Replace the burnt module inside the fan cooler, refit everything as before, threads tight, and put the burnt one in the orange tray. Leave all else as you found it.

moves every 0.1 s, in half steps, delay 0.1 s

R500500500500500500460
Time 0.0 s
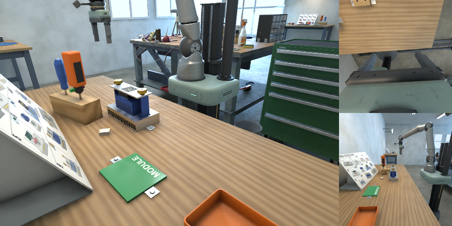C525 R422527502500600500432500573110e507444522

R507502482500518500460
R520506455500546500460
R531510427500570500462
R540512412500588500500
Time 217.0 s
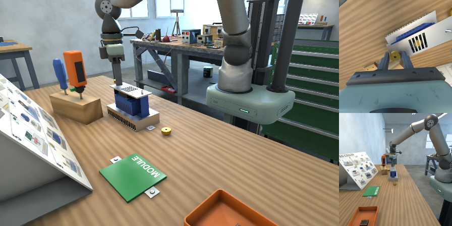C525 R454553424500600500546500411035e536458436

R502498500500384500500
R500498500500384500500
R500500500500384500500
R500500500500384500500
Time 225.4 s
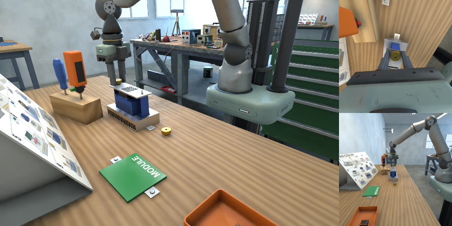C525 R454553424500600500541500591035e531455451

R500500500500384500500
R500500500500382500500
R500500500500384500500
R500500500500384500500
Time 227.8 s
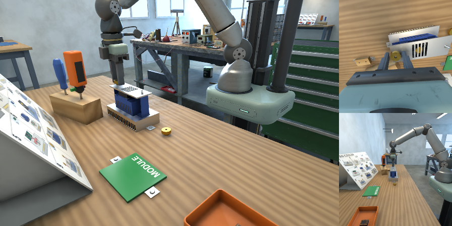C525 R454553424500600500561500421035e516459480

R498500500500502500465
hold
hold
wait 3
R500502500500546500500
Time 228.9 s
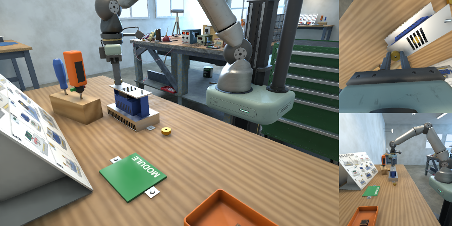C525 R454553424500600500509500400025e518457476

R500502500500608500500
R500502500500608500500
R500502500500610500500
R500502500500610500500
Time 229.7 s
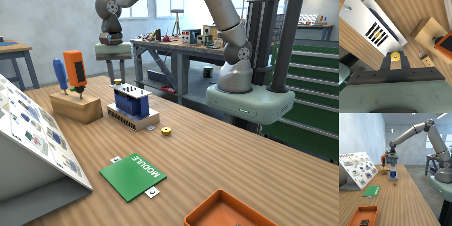C525 R454553424500600500400500501025e524455466

R500502500500608500500
R500502500500610500500
R500502500500608500500
R500502500500608500500
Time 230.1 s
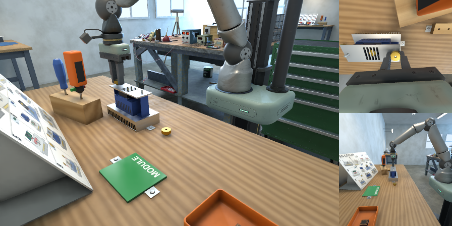C525 R454553424500600500434500575025e526454461

R500502500500610500500
R500502500500610500500
R500502500500608500500e505500488
R500502500498608500500
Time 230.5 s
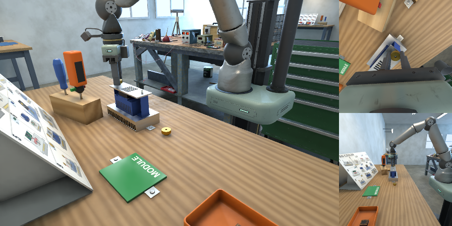C525 R454553424500600500512500599025e528454457

R500502500498608500500
R500502500500608500500
R500502500500610500500
R500502500500610500500
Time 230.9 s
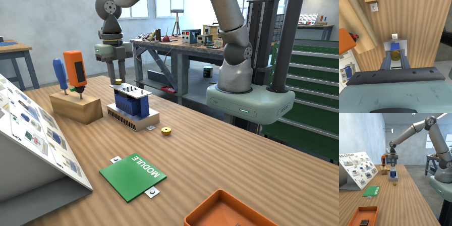C525 R454553424500600500587500549025e530454452

R500502500500608500500
R500502500500608500500
R500502500500610500500
R500502500500612500500
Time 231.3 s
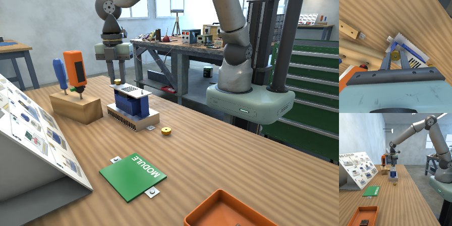C525 R454553424500600500598500480025e532455449

R500500500500500500500
hold
hold
hold
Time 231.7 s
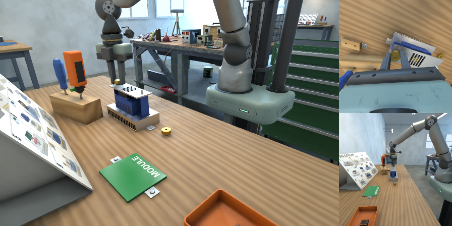C525 R454553424500600500592500460025e532455448

hold
R500500500500500500511
hold
hold
hold
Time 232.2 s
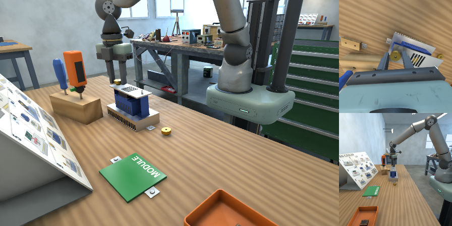C525 R454553424500600500592500460036e532455448

R500500500500500500464
hold
hold
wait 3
R500500500500514500500
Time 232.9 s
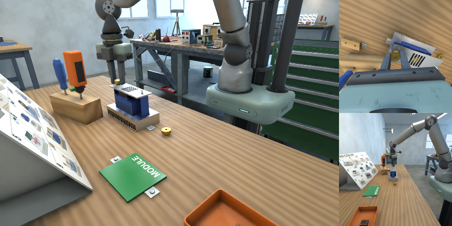C525 R454553424500600500592500460025e532455448

R500500500500530500500
R500500500500538500500
R500500500500492500500
hold
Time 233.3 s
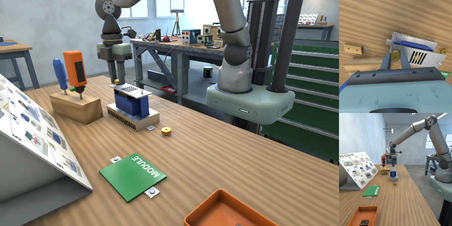C525 R454553424500600500585500448026e532455447

hold
hold
hold
R500500500500500500511
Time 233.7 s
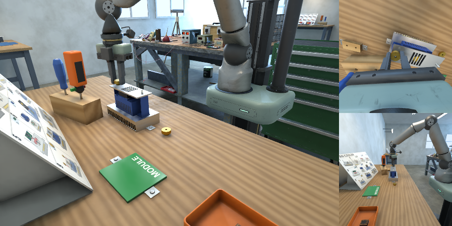C525 R454553424500600500590500456025e532455447

hold
hold
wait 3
R500470500
R502440498500498500500
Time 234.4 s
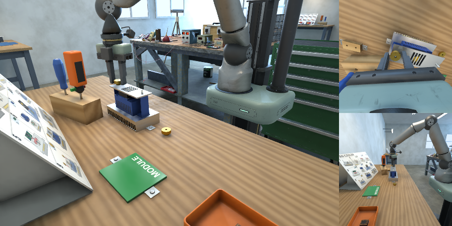C525 R454553424500600500590500456036e532455447

R506428496500488500500
R511432488500474500500
R521454479500452500500
R531478469500430500500
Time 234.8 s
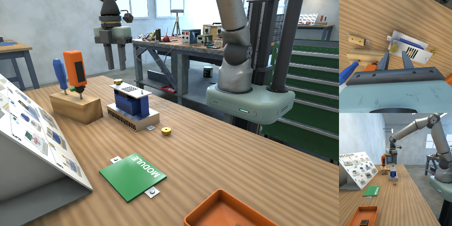C525 R455539423500600500594500465036e537452451

R540500462500412500500
R544514458500400500500
R546518454500394500500
R546520454500392500500
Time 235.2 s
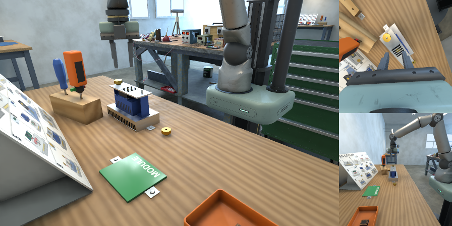C525 R464537415500600500596500529036e541450453

R548520454500392498500
R548518454500392500500
R546518454500392500500
R546518456500392500500
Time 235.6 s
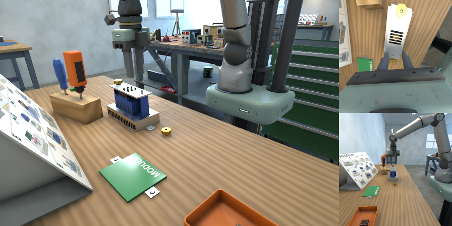C525 R474542404500600500543500590036e542449453

R546520454500392498500
R548518454500394500500
R546520454500396500500
R544524458500400500500
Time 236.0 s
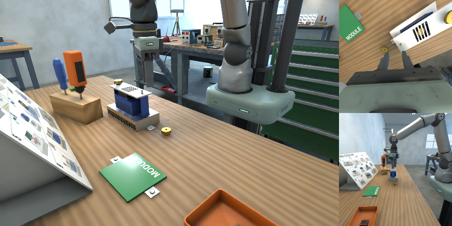C525 R484546394500600500462500592036e543450452

R540538464500412498500
R531554469500426500500
R521570477500446500500
R517576487500466500500
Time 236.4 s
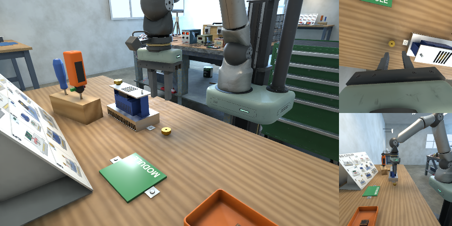C525 R493554385500600500412500548036e540452449

R508566492498482500500
R504550498
R500528500500498500500
hold
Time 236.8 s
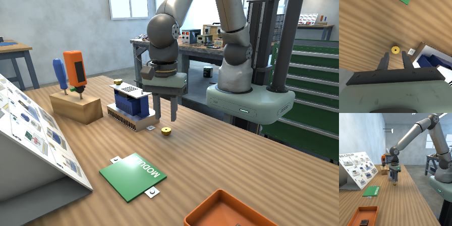C525 R495569383500600500405500532036e535455444

hold
hold
R500522502
R500542502
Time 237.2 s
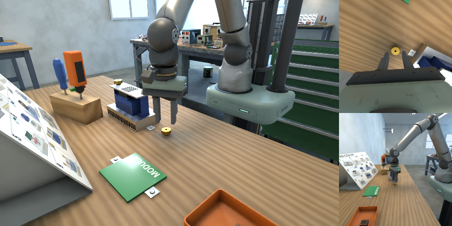C525 R495570383500600500405500532036e535456443

R500544500
R500534500
R500520500
hold
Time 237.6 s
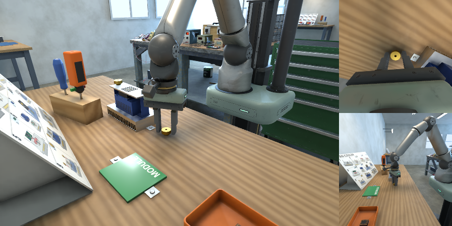C525 R495579384500600500405500532036e532459440

hold
hold
R500500500500500500464
hold
hold
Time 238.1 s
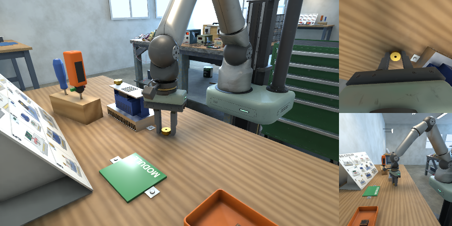C525 R495579384500600500405500532027e531459439

hold
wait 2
R500470500
R500438500
R498416502500494500500
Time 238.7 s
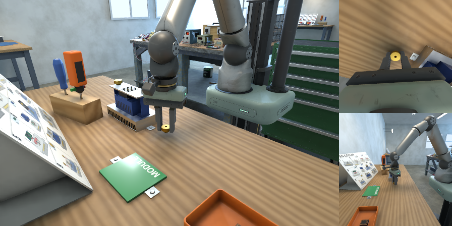C525 R495575384500600500405500532027e532458440

R496410502500486500500
R496412504500478500500
R494422506500470500500
R490436508500460498500
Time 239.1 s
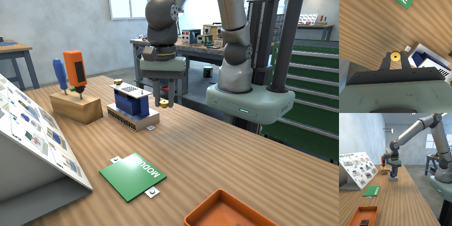C525 R494556384500600500402500519027e539452448

R490444510500452498500
R488456509500444500500
R485466511500434500500
R483478513500424500500
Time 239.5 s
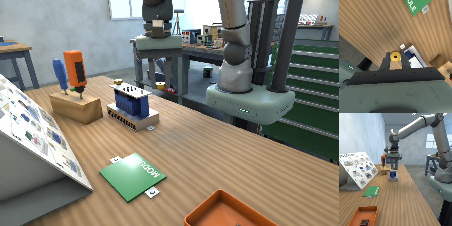C525 R492544386500600500402500479027e541450453

R481488515500418502500
R481496515500410502500
R479502517500404500500
R477506519500400500500
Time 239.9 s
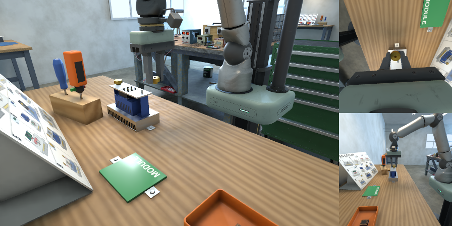C525 R488542390500600500436500423027e539450457

R479506517500400500500
R479506517500400500500
R479506517500400500500
R479506519500402500500e475506523
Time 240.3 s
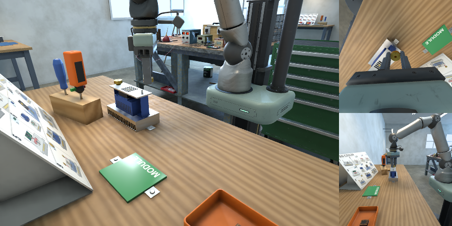C525 R483543394500600500507500400027e535450460

R479506517500406500500
R483504513498424500500
R490504510498444500500
R492506508500454500500e469512525
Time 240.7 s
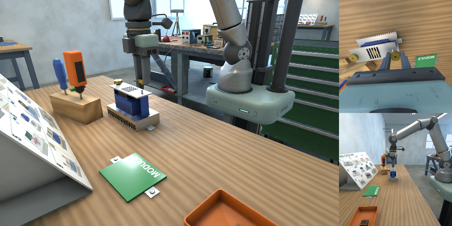C525 R479544398500600499569499427027e529452465

R492516506502468500500e455520530
R494520506500484500500e463518524
R500512500500492500500e481510513
hold
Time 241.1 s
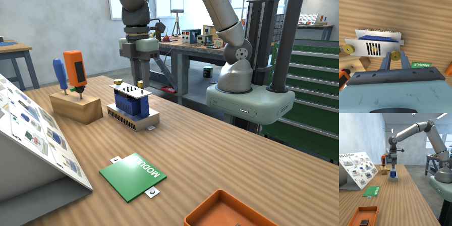C525 R478548398500600500580500440027e522455469

hold
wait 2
R500504500
R500510500
R500512500e488506507
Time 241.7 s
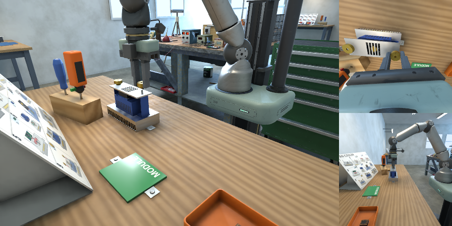C525 R478548398500600500580500440027e522456470

R500512500e484508509
R500510500e486506507
R500510500e488506505
R500512500e488508505
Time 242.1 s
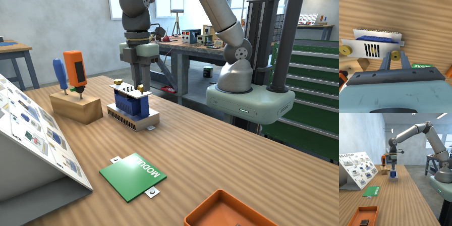C525 R478551398500600500580500440027e519457471

R500510500e492508506
R500500500
hold
hold
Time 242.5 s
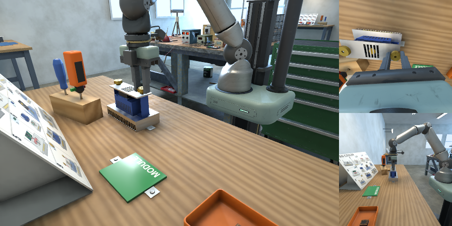C525 R478552398500600500580500440027e517458472

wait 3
R500500500500508500500
R502500500500550500500
R502500500500594500500
R502500500500612500500
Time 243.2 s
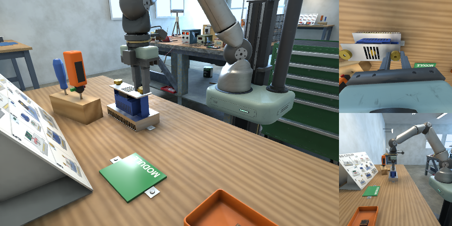C525 R478552398500600500569500428027e518458471

R502500500500616500500
R502500500500616500500
R502500500500616500500
R502500500500616500500
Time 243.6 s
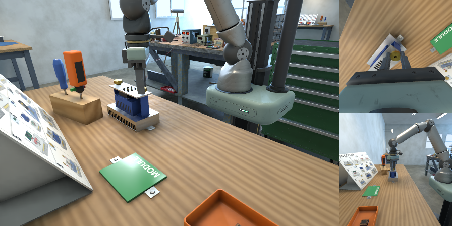C525 R478552398500600500489500401027e524455466

R502500500500616500500
R504500498500616500500
R504500498500616500500
R502500498500616500500
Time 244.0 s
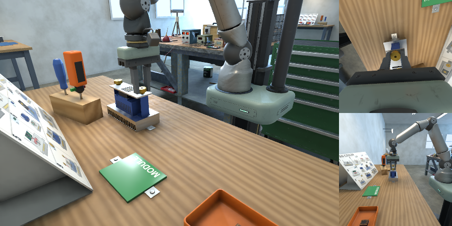C525 R478552398500600500415500447027e529453461

R502500498500616498500
R502500498498616500500
R502500498500616500500
R502500498500616498500
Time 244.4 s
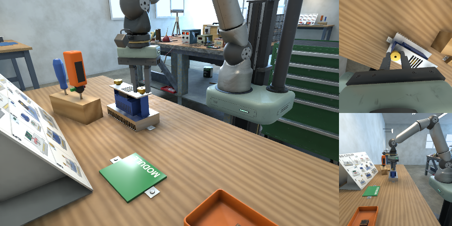C525 R478552398500600500410500543027e534452456

R502500498500616498500
R502500498500616500500
R502500498498616500500
R502500498498616498500
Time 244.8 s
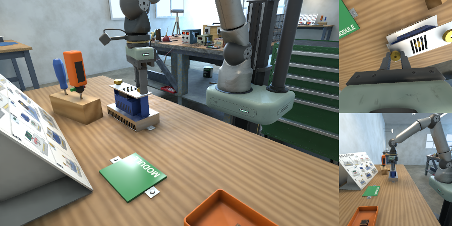C525 R478552398499600500467500594027e536452454

R502500498500616498500
R500500498500616500500
R500500498498616500500
R500500498498616500500e506498490
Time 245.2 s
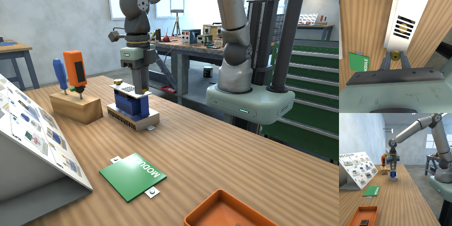C525 R478552398500600500553500585027e539452450

R500500498500618500500
R500500498500618500500
R500500498500616500500
R500500500500616500500
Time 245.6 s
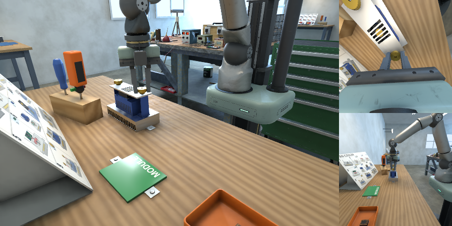C525 R478552398500600500599500511027e541451448

R500500500500610500500
R502500500500582500500
R502500500500554500500
R502502500500540500500
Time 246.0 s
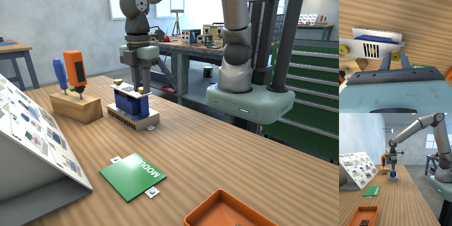C525 R478552398500600500579500438027e543452445

R502502500500536498500e523508469
R502504500500538498500e545516440
R502502500500536500500e551522428
R502502500500524500500e536518448
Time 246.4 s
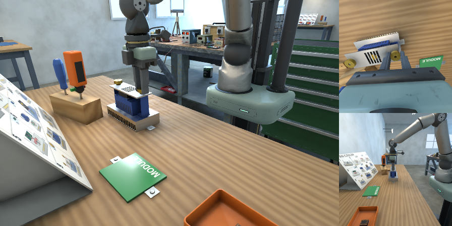C525 R478552398500600500556500417027e549453438

hold
hold
R502500500500450500510
R502502500500400500508
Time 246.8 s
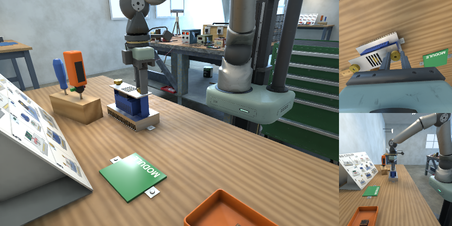C525 R478552398500600500547500412027e553456431

R500500502500384500500
R498500500500382500500
R500500500500384500500
R500500500498384500500
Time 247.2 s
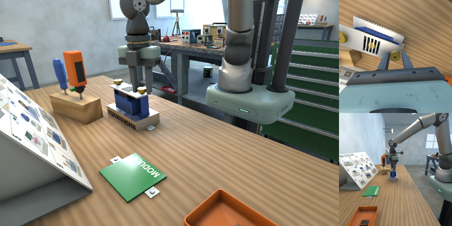C525 R478552398500600500597500475035e549454436

R500500500498384500500
R500500500500384500500
R500500500500384500500
R500500500500384500500
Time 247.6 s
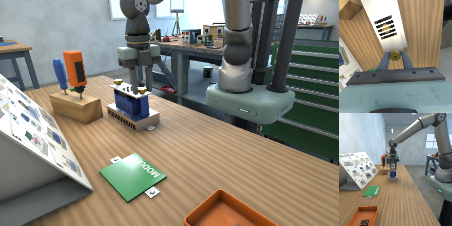C525 R478552398500600500573500568035e545452442

R500500500500384500500
R500500498500384500500
R500500498500384500500
R500500500500384500500
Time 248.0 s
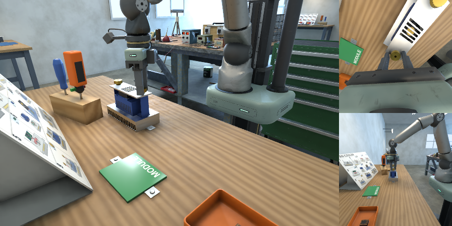C525 R478552398500600500504500600035e543452445

R500500500498384500500
R500500500498384500500
R500500500500382502500
R500500500500384502500
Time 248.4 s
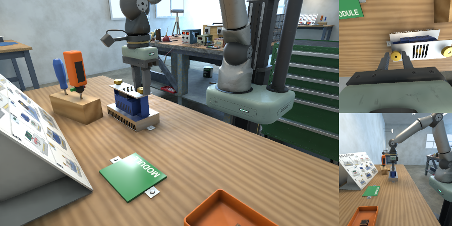C525 R478552398500600499424501565035e540451449

R500500500500384500500
R500500500500384500500
R500500500500384500500
R500500500500384500500
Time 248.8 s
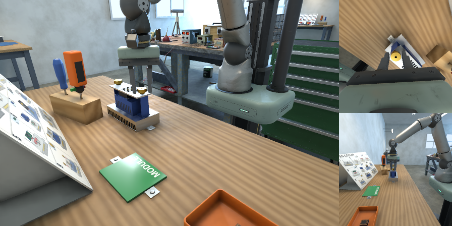C525 R478552398500600499402500482035e537451452

R500500500500384500500
R500500500500384502500
R500500500500384502500
R500500500500384500500e492502510
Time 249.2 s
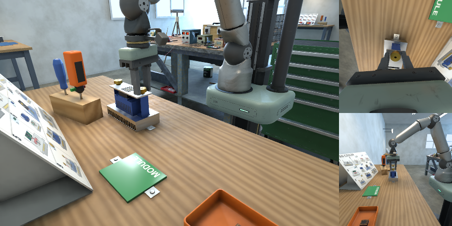C525 R478552398500600500453500412035e534452455

R500500500500384500500
R500500500500388500500
R500500502500416500500
R500500500500446500500
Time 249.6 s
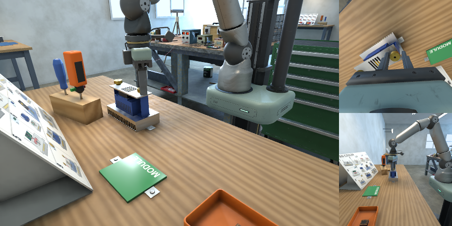C525 R478552398500600500538500408035e532452458

R500500500500458500500
R500502500500460500500e477506523
R502502500500460500500e450516548
R498500502500466500500e441522555
